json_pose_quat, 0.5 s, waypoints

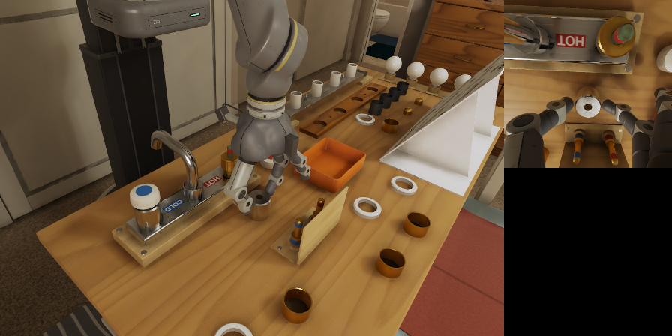R 653 -167 49, 0 0 -100, -3 100 0, 49, tips 0 -37 176, 30 112 167, 0 35 178, -30 112 167. Base. Camera 956 -540 468, -53 61 -60, 73 68 4
{"arm": {"position": [0.653, -0.167, 0.049], "rotation": [0.001, 0.015, -1.000, 0.001], "gripper": 0.049, "thumb": [0.000, -0.037, 0.176], "index": [0.030, 0.112, 0.167], "middle": [0.000, 0.035, 0.178], "ring": [-0.030, 0.112, 0.167]}, "base": [0.000, 0.000, 0.000]}

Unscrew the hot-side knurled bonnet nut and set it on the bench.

{"arm": {"position": [0.632, -0.162, 0.113], "rotation": [0.000, -0.362, -0.932, 0.002], "gripper": 0.050, "thumb": [0.000, -0.038, 0.176], "index": [0.030, 0.124, 0.157], "ring": [-0.030, 0.124, 0.157]}}
